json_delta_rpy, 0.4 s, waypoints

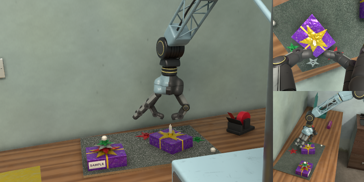R 853 23 118, 4 5 -100, 37 93 6, 27, tips 0 -27 158, 30 122 159, 0 24 160, -30 122 159. Camera -253 371 509, 95 -20 -23, -21 -98 -5

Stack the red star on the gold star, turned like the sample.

{"arm": {"position": {"x": 111.7, "y": 61.7, "z": -51.3}, "rotation": {"roll": 1.5, "pitch": 0.3, "yaw": 9.2}, "thumb": {"thumb_x": 0.0, "thumb_y": -0.6, "thumb_z": 0.1}, "index": {"index_x": 0.0, "index_y": 2.4, "index_z": -2.3}, "middle": {"middle_x": 0.0, "middle_y": 0.2, "middle_z": -0.1}, "ring": {"ring_x": 0.0, "ring_y": 2.4, "ring_z": -2.3}}}
